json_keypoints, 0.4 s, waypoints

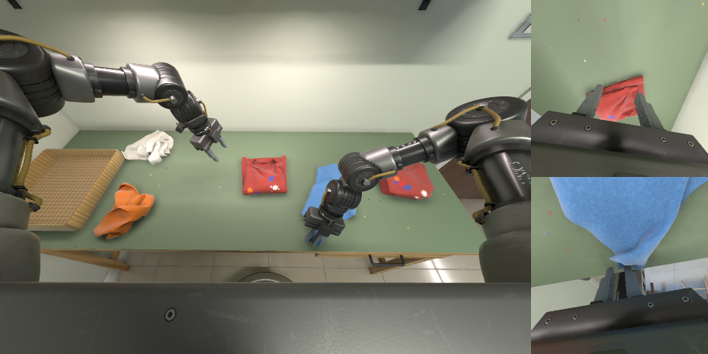R 300 -154 809, -33 28 -90, -22 -95 -21, 18. L 599 177 924, 9 -25 -96, 90 -39 18, 57. Base. Head 0 54. Camera 123 1 1423, 58 0 -81, 0 -100 0
{"right": {"points": [339.7, -187.5, 917.2, 304.6, -136.1, 812.8, 296.2, -172.5, 804.7]}, "left": {"points": [588.9, 207.4, 1039.3, 634.0, 162.0, 930.7, 564.5, 192.4, 916.5]}, "base": [0.0, 0.0, 0.000], "head": [0.001, 0.951]}

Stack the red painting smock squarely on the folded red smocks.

{"right": {"points": [341.8, -189.2, 927.0, 308.3, -134.4, 823.1, 298.3, -177.7, 813.5]}, "left": {"points": [589.1, 199.5, 1030.2, 631.6, 145.4, 924.1, 566.9, 189.5, 906.1]}, "head": [0.003, 0.950]}
